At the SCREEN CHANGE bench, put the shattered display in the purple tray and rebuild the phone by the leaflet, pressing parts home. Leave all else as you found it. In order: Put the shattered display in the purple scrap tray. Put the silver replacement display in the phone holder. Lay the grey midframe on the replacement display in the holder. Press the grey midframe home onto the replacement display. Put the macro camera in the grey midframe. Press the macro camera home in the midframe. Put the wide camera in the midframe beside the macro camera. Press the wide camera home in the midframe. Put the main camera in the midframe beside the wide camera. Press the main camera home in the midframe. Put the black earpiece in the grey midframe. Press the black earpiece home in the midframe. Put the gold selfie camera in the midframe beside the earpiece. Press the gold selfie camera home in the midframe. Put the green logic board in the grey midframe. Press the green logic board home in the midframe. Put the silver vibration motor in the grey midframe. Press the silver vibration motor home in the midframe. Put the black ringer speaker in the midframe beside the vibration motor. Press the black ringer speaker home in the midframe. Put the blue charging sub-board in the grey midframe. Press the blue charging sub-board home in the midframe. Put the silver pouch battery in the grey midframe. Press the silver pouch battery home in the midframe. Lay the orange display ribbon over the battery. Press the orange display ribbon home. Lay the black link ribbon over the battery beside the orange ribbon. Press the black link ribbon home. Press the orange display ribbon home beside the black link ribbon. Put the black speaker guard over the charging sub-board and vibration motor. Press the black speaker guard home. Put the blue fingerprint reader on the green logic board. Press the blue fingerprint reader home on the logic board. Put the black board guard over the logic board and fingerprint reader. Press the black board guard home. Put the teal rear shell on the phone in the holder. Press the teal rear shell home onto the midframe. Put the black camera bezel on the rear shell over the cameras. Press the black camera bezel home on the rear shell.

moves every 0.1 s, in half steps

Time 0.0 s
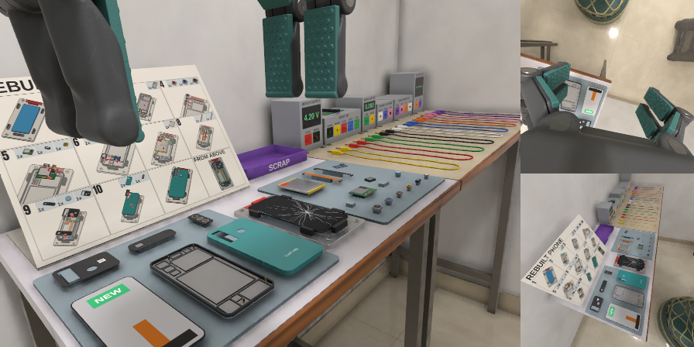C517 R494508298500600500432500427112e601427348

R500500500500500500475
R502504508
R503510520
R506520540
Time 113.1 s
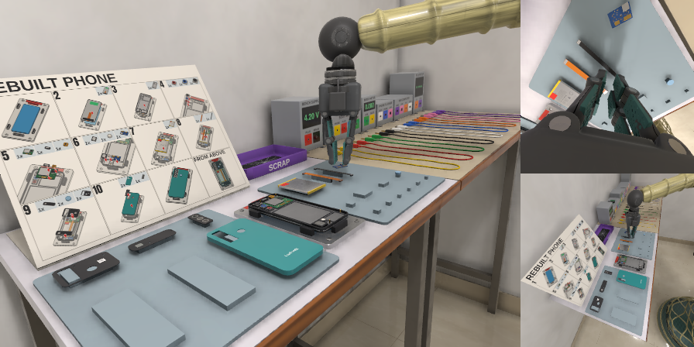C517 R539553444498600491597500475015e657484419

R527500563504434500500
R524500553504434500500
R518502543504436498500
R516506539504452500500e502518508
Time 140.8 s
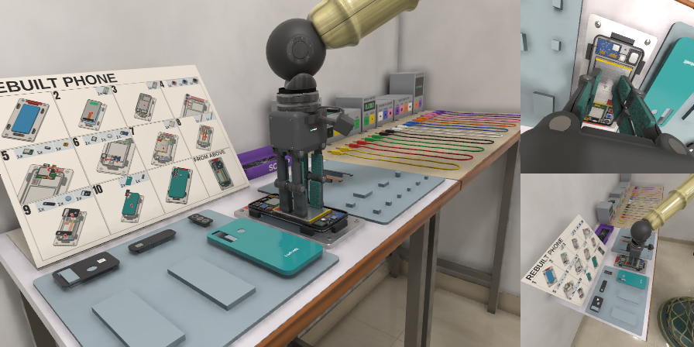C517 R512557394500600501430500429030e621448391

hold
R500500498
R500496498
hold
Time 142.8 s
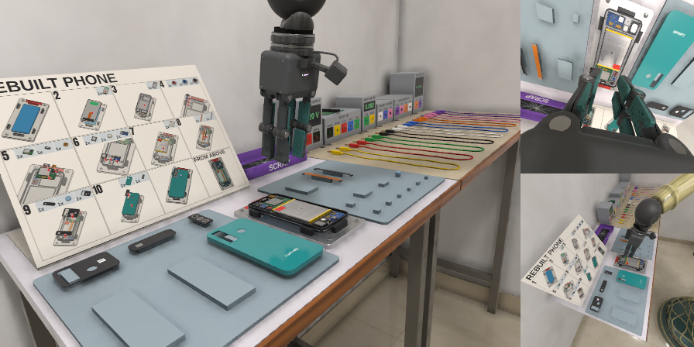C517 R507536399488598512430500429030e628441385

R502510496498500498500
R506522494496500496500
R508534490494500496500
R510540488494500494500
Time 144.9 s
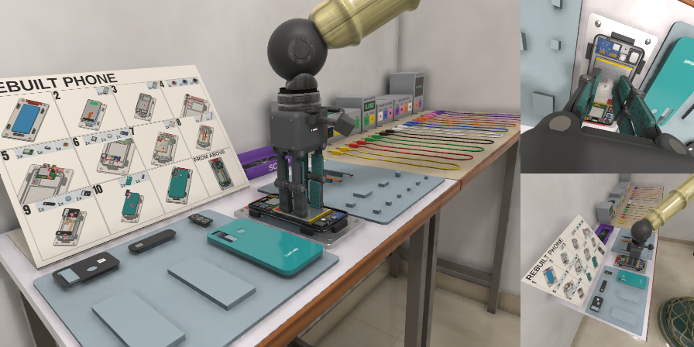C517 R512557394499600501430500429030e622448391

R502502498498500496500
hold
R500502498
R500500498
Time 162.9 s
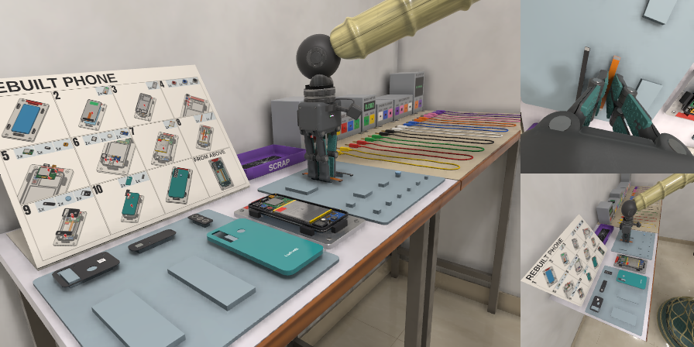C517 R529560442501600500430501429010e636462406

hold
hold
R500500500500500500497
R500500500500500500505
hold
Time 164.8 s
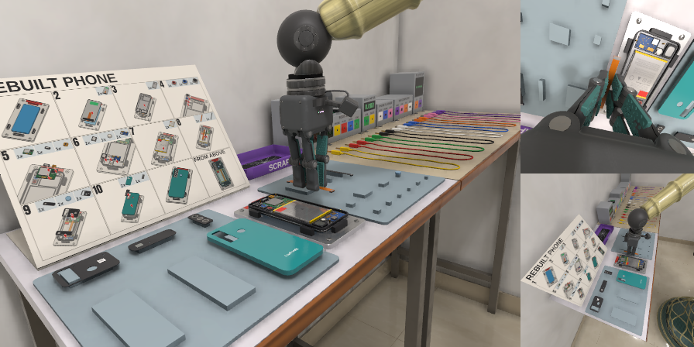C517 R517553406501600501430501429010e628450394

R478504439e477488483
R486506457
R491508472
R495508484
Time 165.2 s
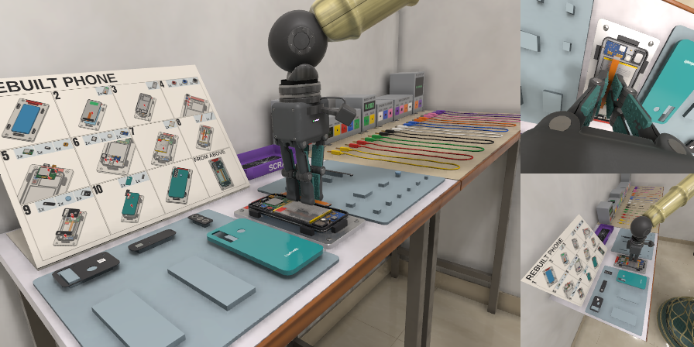C517 R514555395501600500430501429010e623448391

R496508494
hold
R500502500
hold
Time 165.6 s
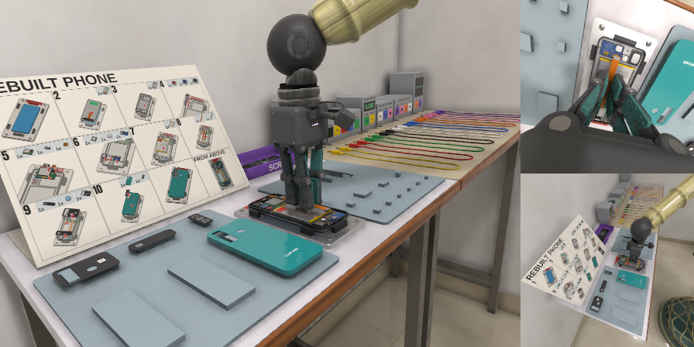C517 R513556395500600500430500429010e623448391

hold
hold
R500506500
R500510500
R500508500
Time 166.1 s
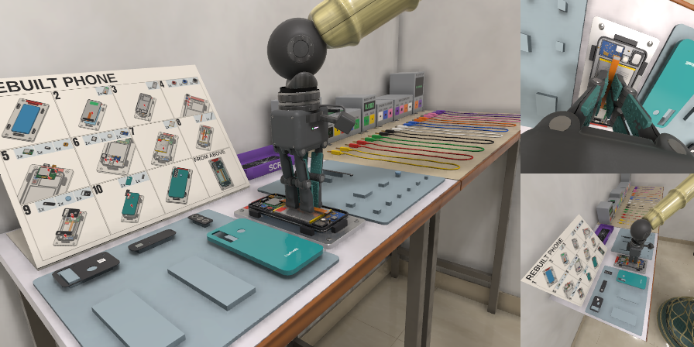C517 R513557395501600500430500429010e622448391

R502504498
R502502498
R500500500500500500510
R500500500500500500504
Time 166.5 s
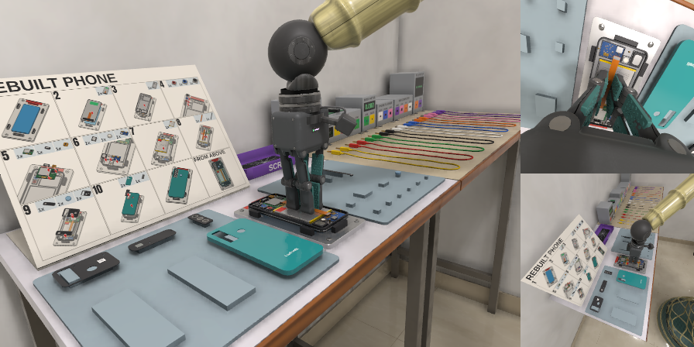C517 R514558395500600500430500429016e622448391

hold
hold
R498500500
hold
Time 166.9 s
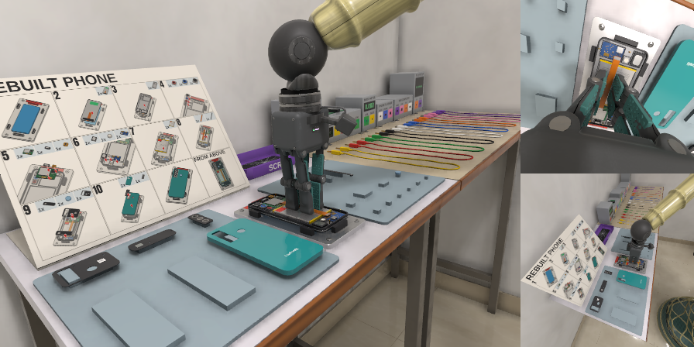C517 R514558395500600500430500429014e622448391

hold
hold
R500496498
R500492498500500500486
hold
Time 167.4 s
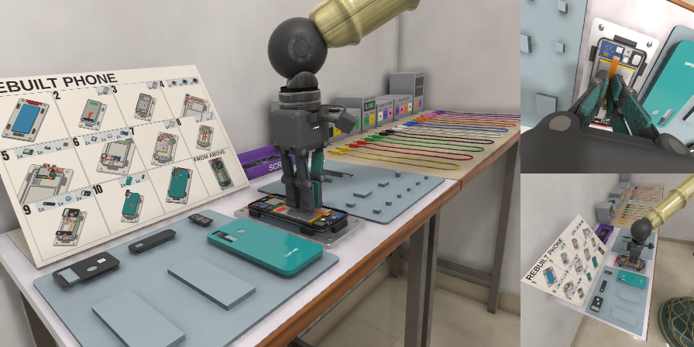C517 R514557394500600500430500429000e622448391

R500496500
hold
R500500500
R500506500
R500510500
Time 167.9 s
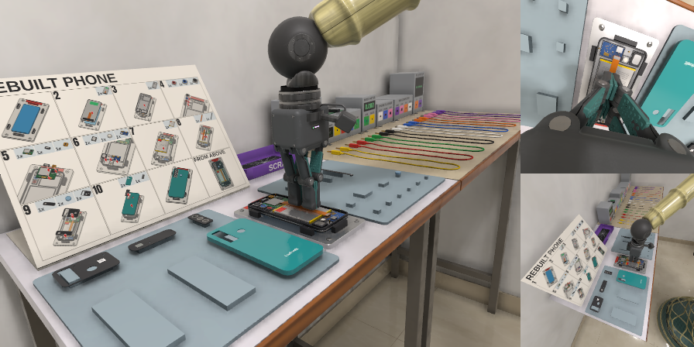C517 R514557395500600500430500429000e622448391

R498514498
R498514498
R500518500e498510510
R500522500
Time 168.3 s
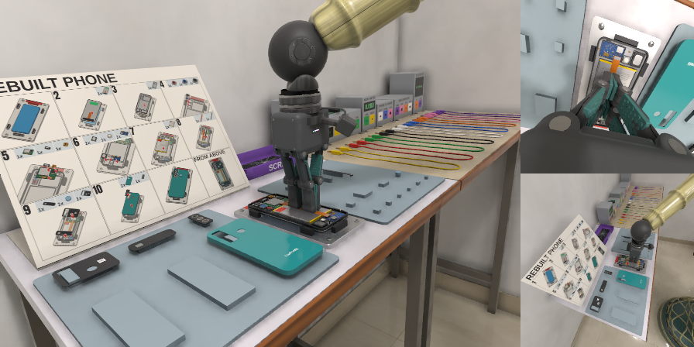C517 R514558395500600500430500429000e622448392

R500522500
hold
hold
R500510498
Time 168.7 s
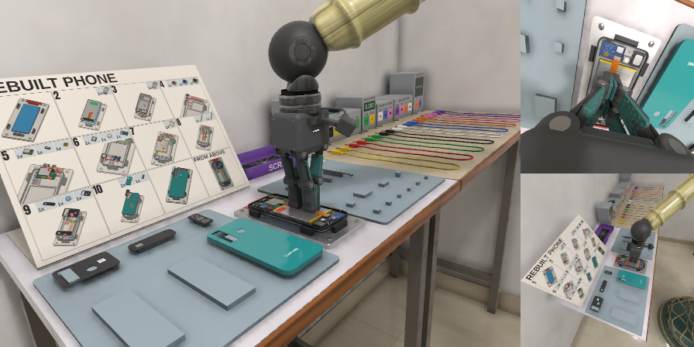C517 R514558395500600500430500429000e622449392

R502498502
R509482520
R518470545
R529476567e541512520
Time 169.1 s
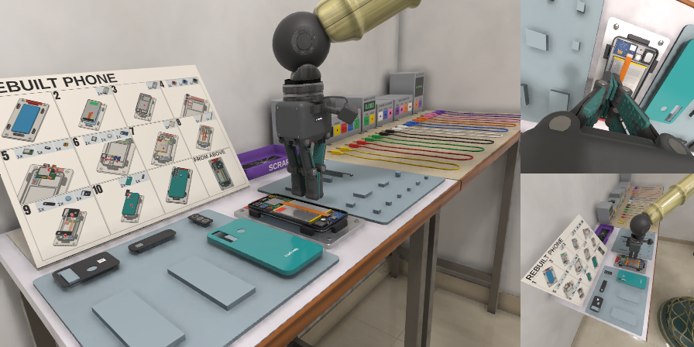C517 R516555400500600500430500429000e625449392

R537490586500500500513e545522530
R538498592e541524530
R538498592e537522526
R538500590e535524523
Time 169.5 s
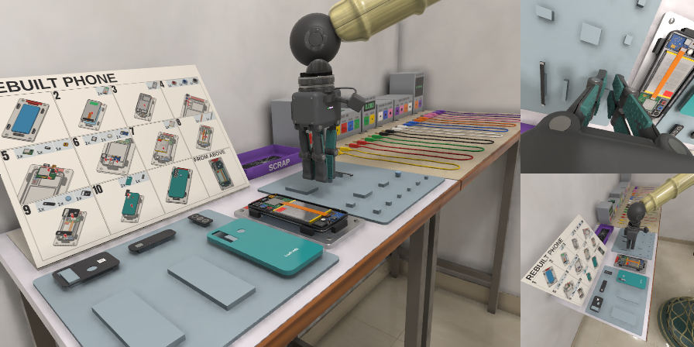C517 R525553422500600500430500429013e635454399

R538500592e531524523
R538500592e529524521
R537502586e525524519
R531504573e519522517
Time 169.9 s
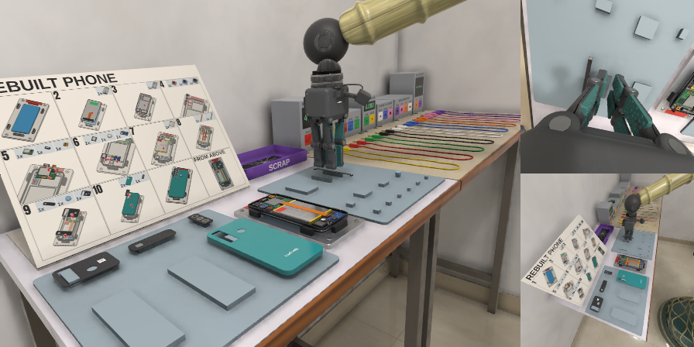C517 R533554442500600499430500429013e641460404

R526508559e513518515
R517516537e506514510
R509520518e502510508
R502516508
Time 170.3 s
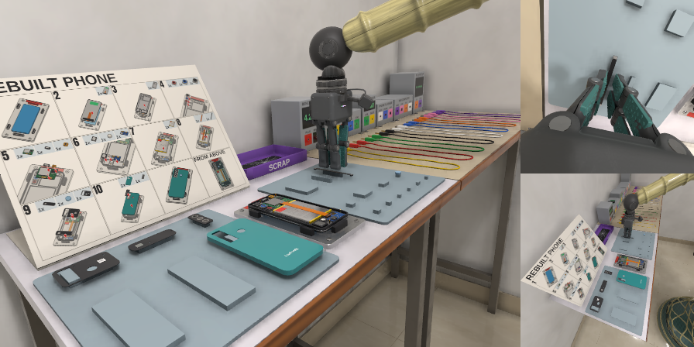C517 R536557449501600500430500428013e643463407

R498510502
R498506498
hold
hold
hold
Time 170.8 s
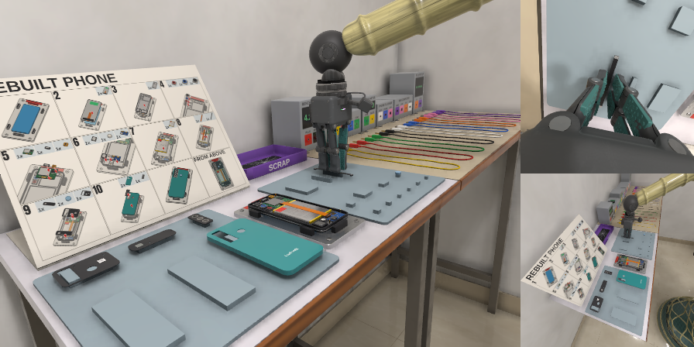C517 R536559449501600500430500429013e643464407

R500504498
R500510498
R500508500
R500504500
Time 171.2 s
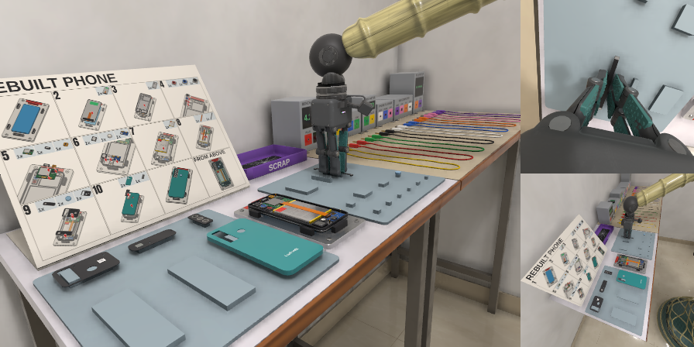C517 R536560449501600500430501429013e642464408

R500502498
R500500498500500500494
hold
hold
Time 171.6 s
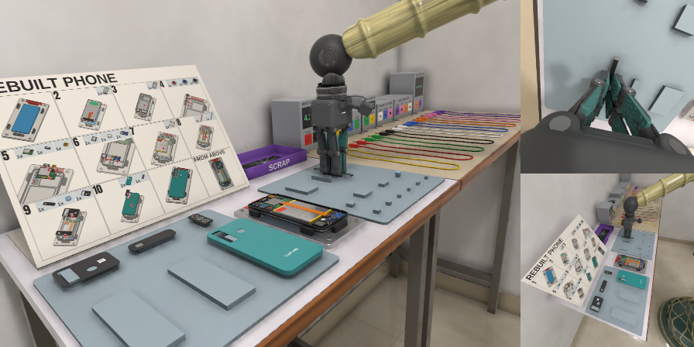C517 R536561449501600500430500429007e642464408

hold
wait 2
R498486500
R496474494
R487466467
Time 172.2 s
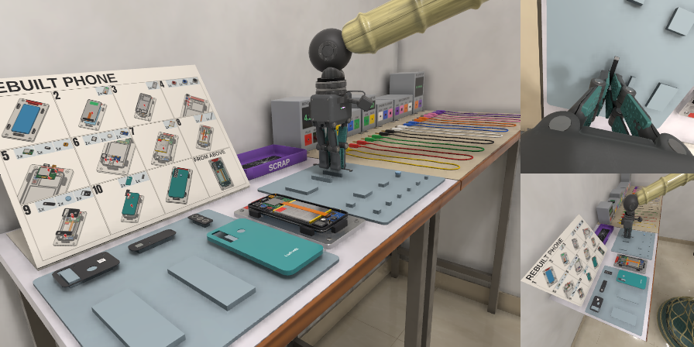C517 R536557448501600500430500429007e642463407

R478468439e497476482
R467480417e487474479
R462494406e477474477
R460500402e471474477
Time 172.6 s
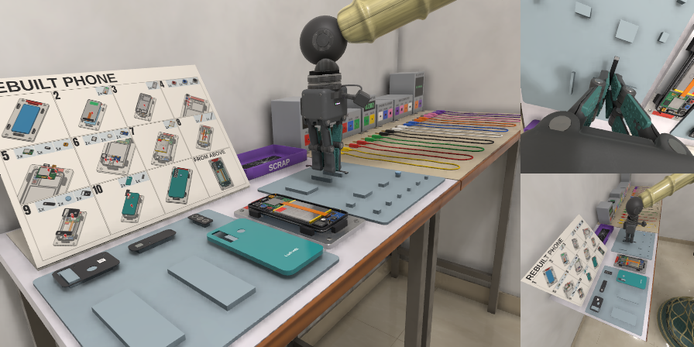C517 R529554429501600500430501429007e640457402

R462500402e469474477
R462498402e467474475
R462500404e465476475
R465500415e467480477
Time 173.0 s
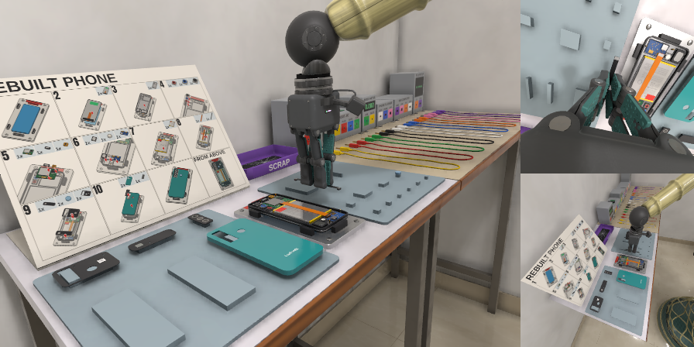C517 R520554408501600501430501429007e632451396

R473502427e471484479
R480504447e477490485
R485506465e484496493
R493510482
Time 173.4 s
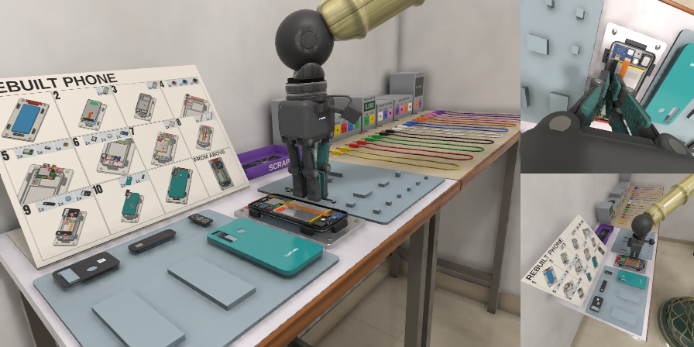C517 R517555398501600500430501429007e627448392

R496510492
R498506498
R500504500
hold
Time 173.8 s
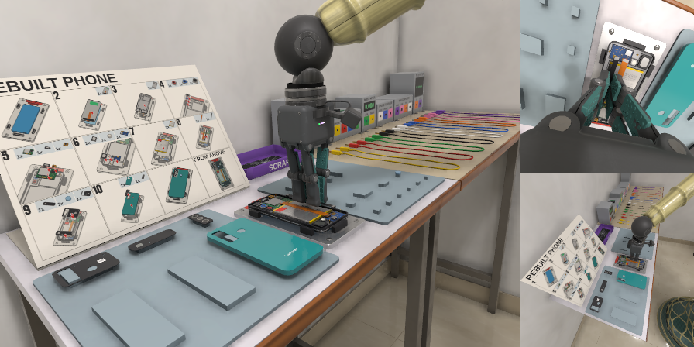C517 R516556397501600500430500429007e626449392

hold
hold
R500504500
R500508500
R500508500
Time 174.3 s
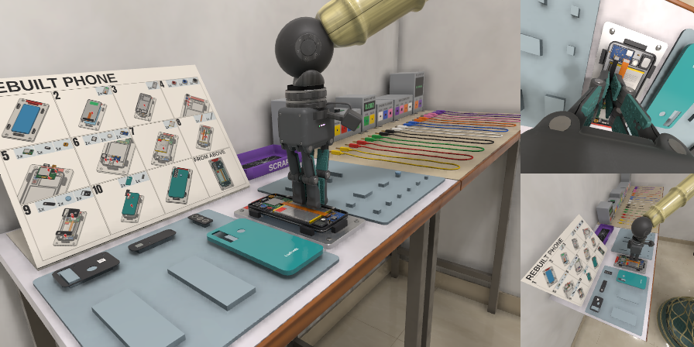C517 R516557397500600500430500429007e625449393

hold
hold
R500500498500500500505
hold
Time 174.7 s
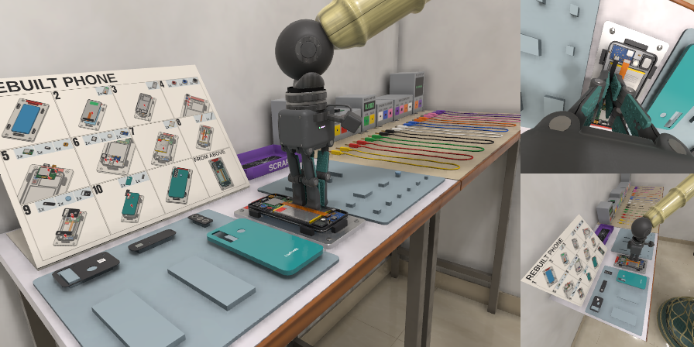C517 R516558397500600500430500429010e625449393

R500500500
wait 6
R500502500
hold
hold
R502498502
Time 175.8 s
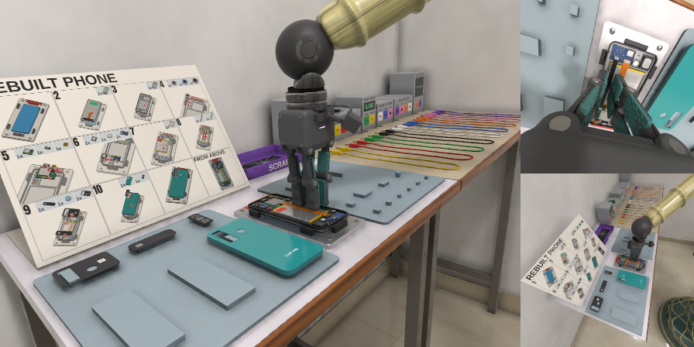C517 R516558397500600500430500428012e625449393

R502494504500500500488
R502494502
hold
hold
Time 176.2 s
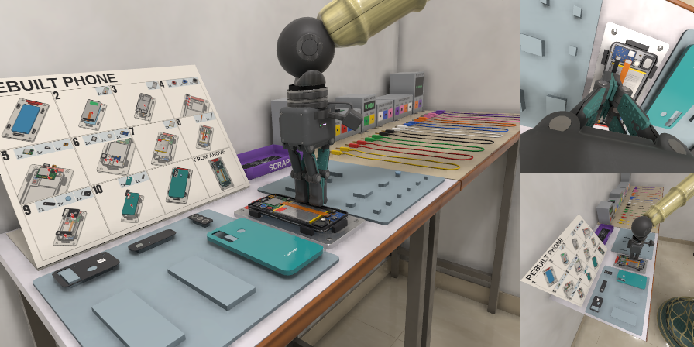C517 R517557398500600500430500428000e626449393

hold
R500504500
R500510500
R500514500
R500514498
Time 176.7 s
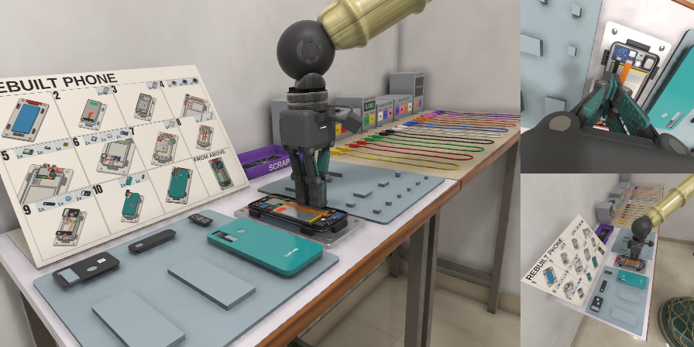C517 R517558398500600500430500428000e626449393

R500520500
R500522500
R500524500
hold
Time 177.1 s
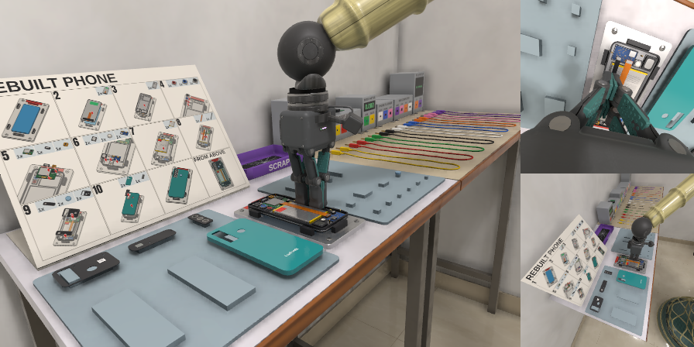C517 R517558398500600500430500428000e625449393

hold
hold
hold
hold
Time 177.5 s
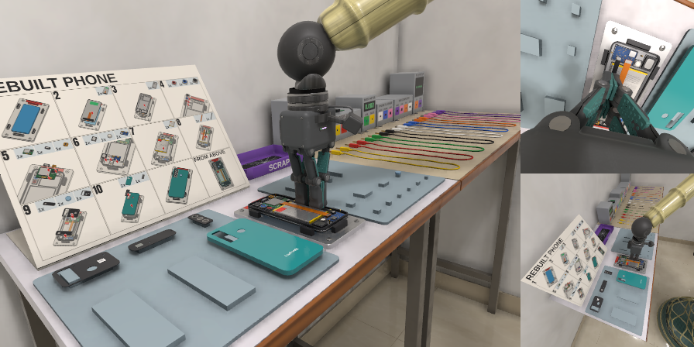C517 R517558398500600500430500428000e625449393

hold
hold
hold
hold
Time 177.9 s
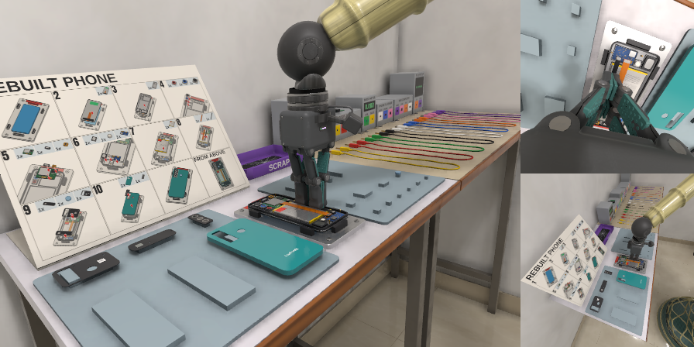C517 R517558398500600500430500428000e626449393

hold
hold
hold
hold
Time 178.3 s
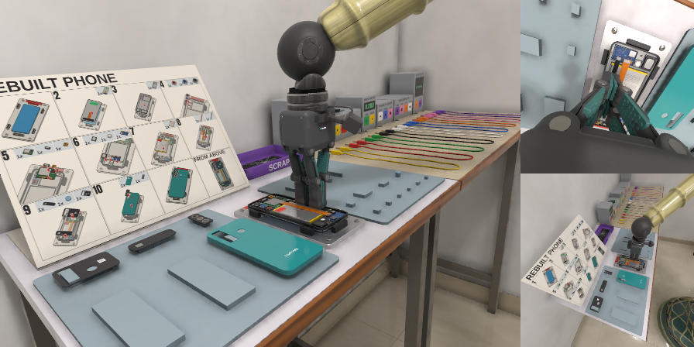C517 R517558398500600500430500428000e626449393

hold
hold
hold
hold
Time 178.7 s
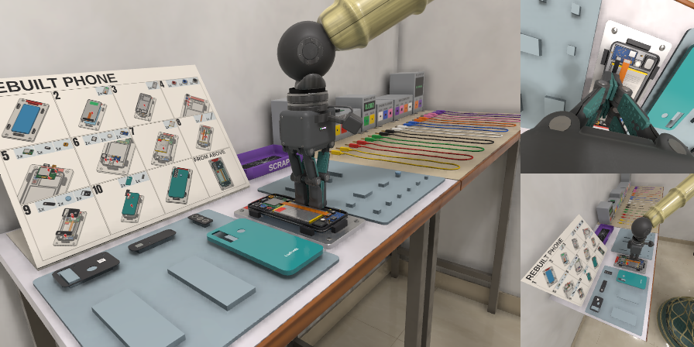C517 R517558398500600500430500428000e625449393

hold
hold
hold
hold
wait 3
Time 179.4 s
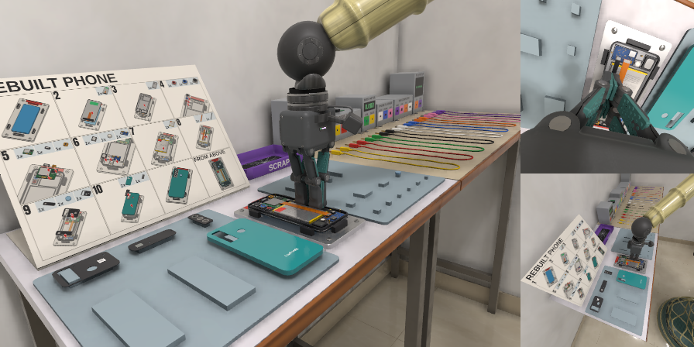C517 R517558398500600500430500428000e625449393

hold
hold
R500510500
R500498498e502500500
R492492492e496498498
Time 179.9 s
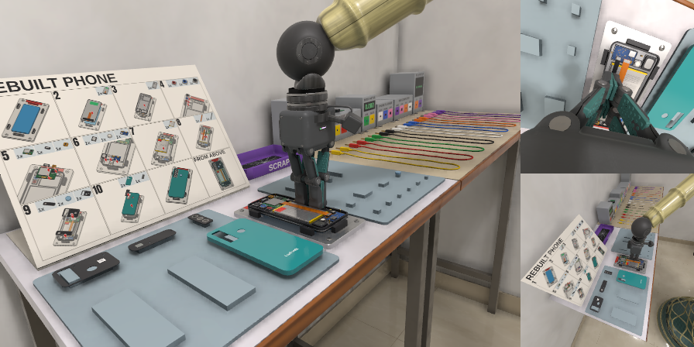C517 R517558398500600500430500428000e626449393

R487488485e488494494
R485492483e486494491
R489498488500500500522e488496496
R494502494e494500498
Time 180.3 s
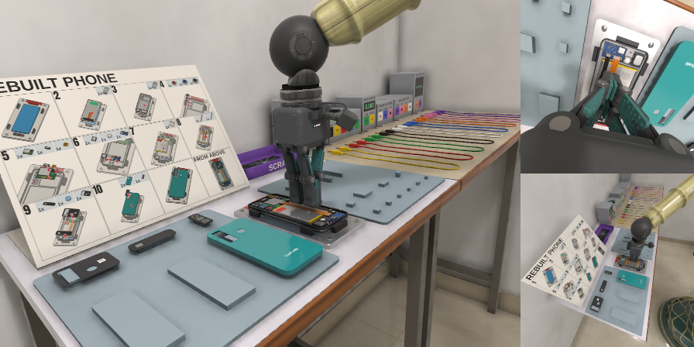C517 R514556395500600500430500428000e623448392

Re498500500
hold
hold
R500500500
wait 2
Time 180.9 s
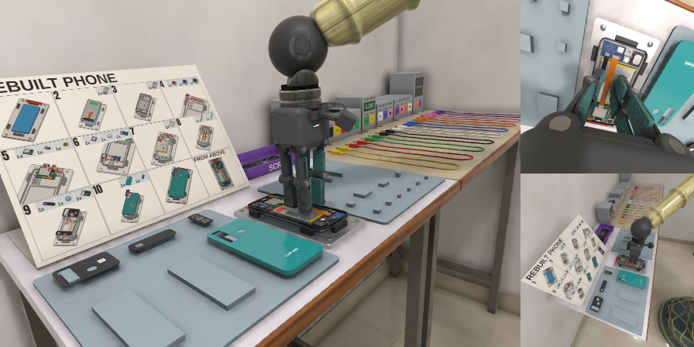C517 R514556395500600500430500428022e623448392

R504498494506500504478
R508498488510500510500
R511496486513500513500
R510498488513500513500
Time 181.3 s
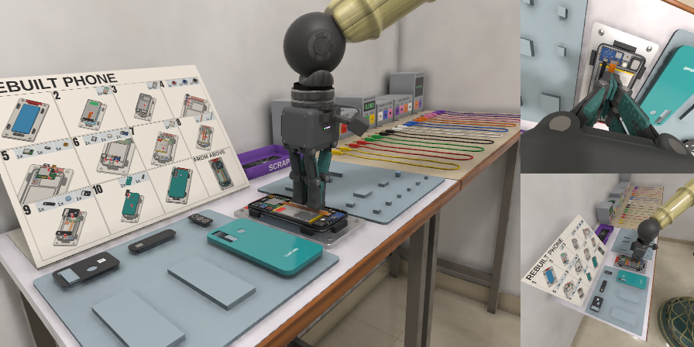C517 R516556393493599507430500428000e626444388

R506500490508500508500
R504502494
hold
R500502500500500500500
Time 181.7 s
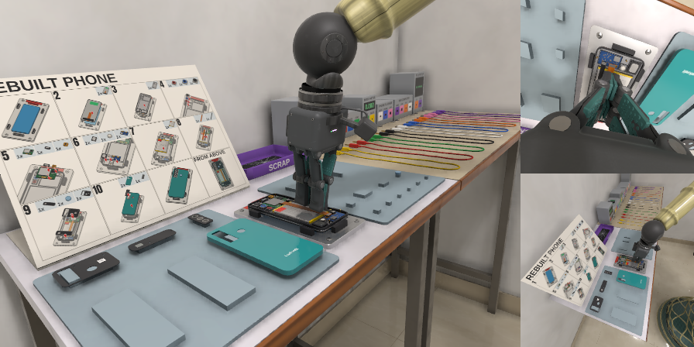C517 R516556392490599509430500428000e628442386

R500504500e500504504
R500508500e498504504
Re498502502
R500502498502500500500
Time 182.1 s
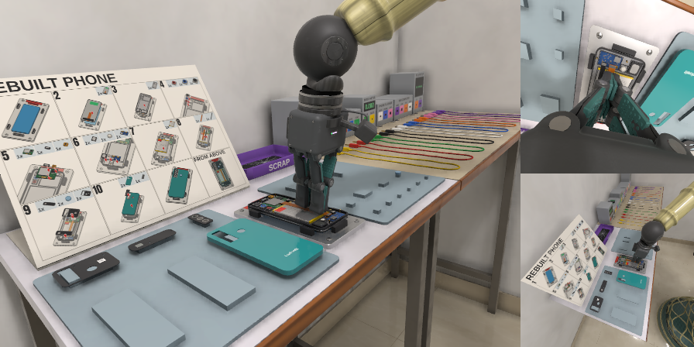C517 R516557392490599510430500429000e628443387

R498502498
R498502496
R496502496
hold
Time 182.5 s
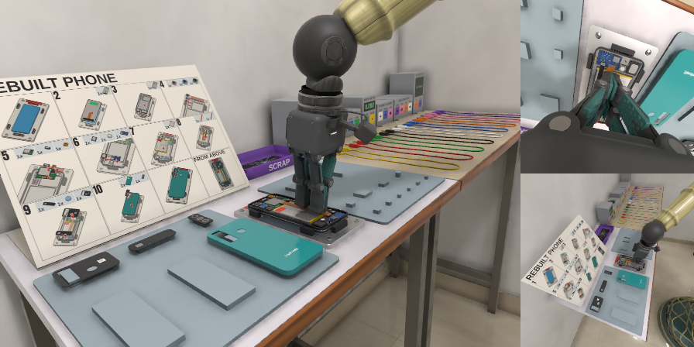C517 R516557392490599510430501428000e627442386

hold
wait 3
R498498498
R498494498
hold
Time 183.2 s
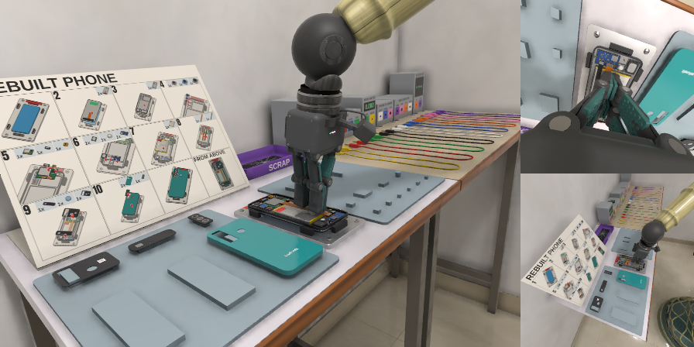C517 R516556391490599510430500429000e627442386

hold
hold
R506500502
R508502502
